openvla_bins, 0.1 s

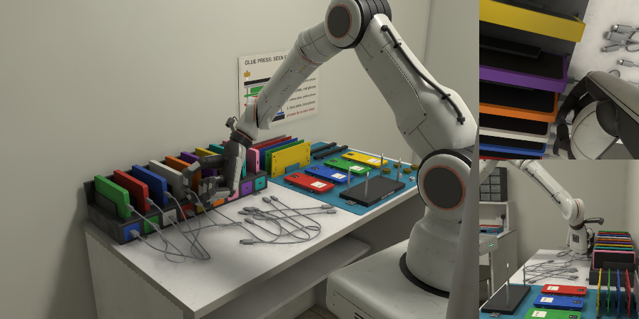R -151 83 1198, -91 33 -25, 28 93 23, 0, tips 17 54 152, 26 79 156, 9 64 89, -15 61 79, -31 59 72. Base. Camera 572, -2 -94 -34

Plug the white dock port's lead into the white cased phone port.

128 128 128 129 128 129 0 128 128 128 128 128 128 128 128 128 128 128 128 128 128 128 128 128 128
